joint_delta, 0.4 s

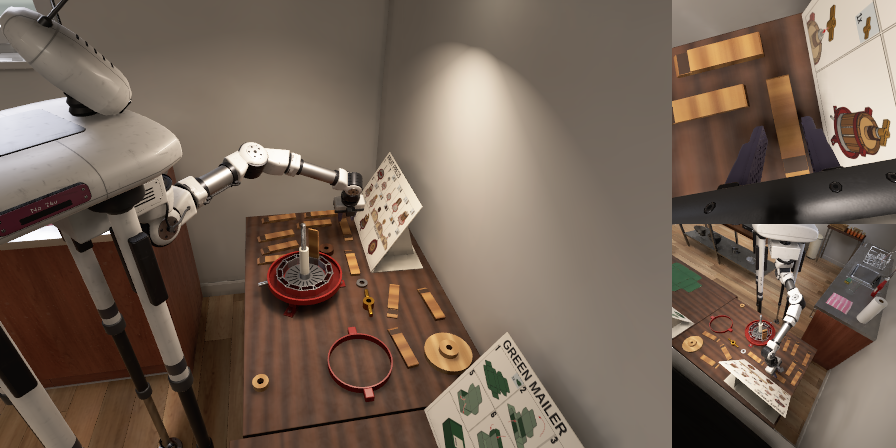R joints -7 97 123 59 92 69 -100, 931 -129 847, 30 30 -91, 71 -70 0, 39. Torso joints 670. Base. Camera -186 -852 1730, 68 47 -57, 58 -82 2

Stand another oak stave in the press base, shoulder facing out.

R506484506489507490497500
